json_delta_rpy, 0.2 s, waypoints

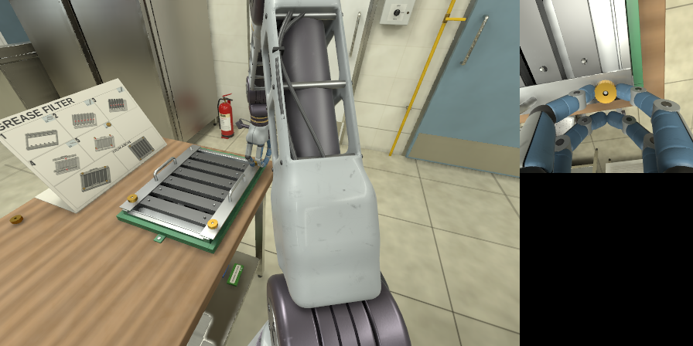R 731 -371 56, 0 1 -100, 22 -98 -1, 20, tips 18 -19 146, 18 18 147, -18 7 143, -18 -7 143. Base. Camera 277 126 535, 53 -58 -62, -74 -67 0

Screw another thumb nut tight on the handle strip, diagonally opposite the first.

{"arm": {"position": {"x": 0.1, "y": 9.5, "z": 0.0}, "rotation": {"roll": -0.1, "pitch": 0.4, "yaw": -32.0}, "grip": 0.04, "thumb": {"thumb_x": 0.0, "thumb_y": 10.3, "thumb_z": -3.9}, "index": {"index_x": 0.0, "index_y": -15.7, "index_z": -5.9}, "middle": {"middle_x": 0.0, "middle_y": -2.7, "middle_z": -1.4}, "ring": {"ring_x": 0.0, "ring_y": 3.2, "ring_z": -1.1}}, "base": {"forward": 0.0, "left": 0.1, "turn_left": 0.0}}
